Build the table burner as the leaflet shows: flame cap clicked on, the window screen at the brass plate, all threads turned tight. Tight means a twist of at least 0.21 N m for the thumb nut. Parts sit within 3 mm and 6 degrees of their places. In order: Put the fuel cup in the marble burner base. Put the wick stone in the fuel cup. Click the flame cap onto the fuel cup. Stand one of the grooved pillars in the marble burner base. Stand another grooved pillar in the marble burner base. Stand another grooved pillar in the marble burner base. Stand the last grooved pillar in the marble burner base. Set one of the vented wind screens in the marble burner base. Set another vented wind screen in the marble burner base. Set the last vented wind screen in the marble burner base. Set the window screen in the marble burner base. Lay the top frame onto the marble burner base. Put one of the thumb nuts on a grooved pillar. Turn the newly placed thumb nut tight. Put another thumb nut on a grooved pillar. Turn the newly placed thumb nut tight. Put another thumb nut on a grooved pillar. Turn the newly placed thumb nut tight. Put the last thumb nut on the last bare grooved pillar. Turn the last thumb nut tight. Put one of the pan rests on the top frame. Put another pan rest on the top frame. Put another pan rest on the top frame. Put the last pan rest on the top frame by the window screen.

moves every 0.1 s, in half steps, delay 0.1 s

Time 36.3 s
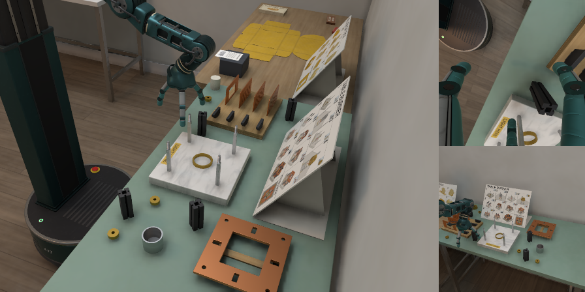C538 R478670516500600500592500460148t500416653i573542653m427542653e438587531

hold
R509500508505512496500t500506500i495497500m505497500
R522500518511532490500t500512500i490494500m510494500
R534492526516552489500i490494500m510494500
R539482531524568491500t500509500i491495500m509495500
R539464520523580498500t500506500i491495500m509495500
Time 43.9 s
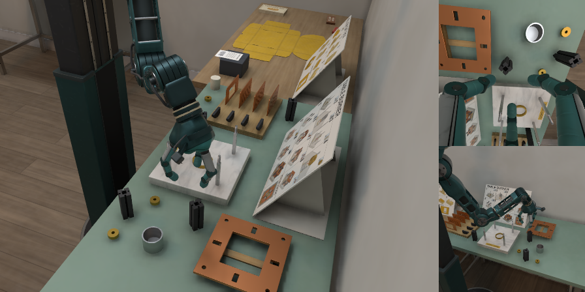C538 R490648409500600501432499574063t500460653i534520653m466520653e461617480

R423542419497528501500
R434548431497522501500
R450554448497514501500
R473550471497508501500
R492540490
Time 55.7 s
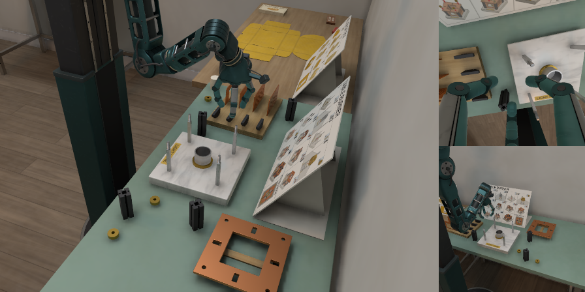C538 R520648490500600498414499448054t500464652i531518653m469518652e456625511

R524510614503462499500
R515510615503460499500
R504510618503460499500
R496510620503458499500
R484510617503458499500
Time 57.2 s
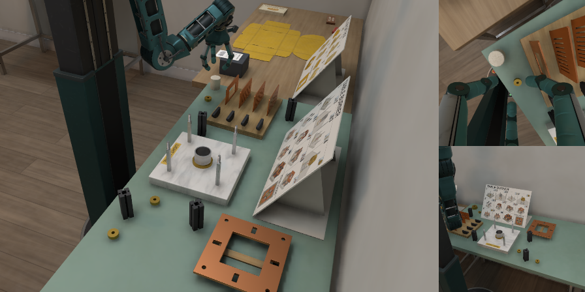C538 R506658579501600499522499403054t500464652i531518653m469518652e460624523

R505558560502480501500
R503554530503490499500
R501542510503496499500
R499524497
hold
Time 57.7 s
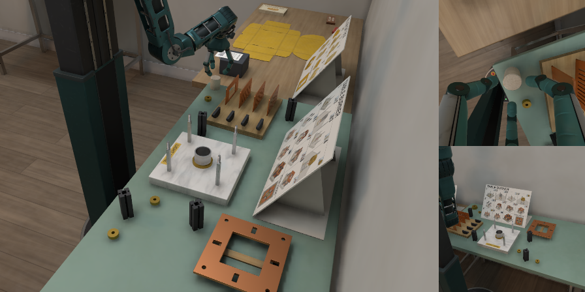C538 R507670590500600499535499406054t500464652i531518653m469518652e465622530

hold
hold
R502508501
R500516500
R500522500
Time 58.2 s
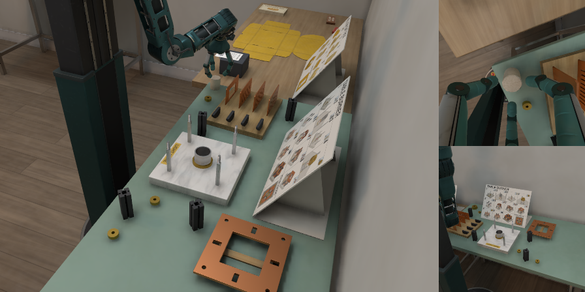C538 R507672590500600499535499406054t500464652i531518653m469518652e465622529

R500526500
R500524500
R500520500
hold
R500504500
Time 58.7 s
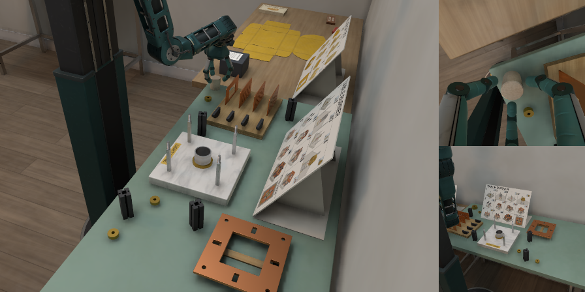C538 R507678590500600499535499406054t500464652i531518653m469518652e465623529

hold
Rt500505500i495497500m504498500
hold
Rt500505500m504498500
Rt500505500i495497500m504498500
Rt500505500i495497500m504498500
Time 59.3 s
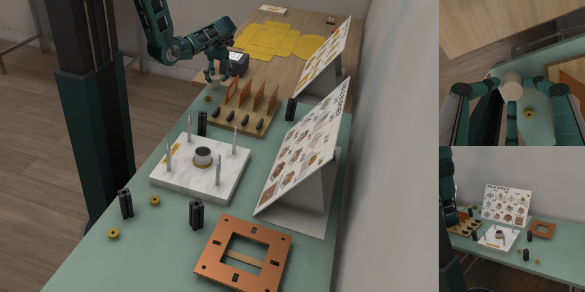C538 R507678590500600500535500406046t500469652i527515653m472516652e465623529

Rt500505500i495497500m504498500
Rt500505500i495497500m504498500
Rt500503499i496497498m504498499
Rt500509496i488493494m512493495
Rt500515493i481489489m519489490
Rt500516493i479488489m521488489
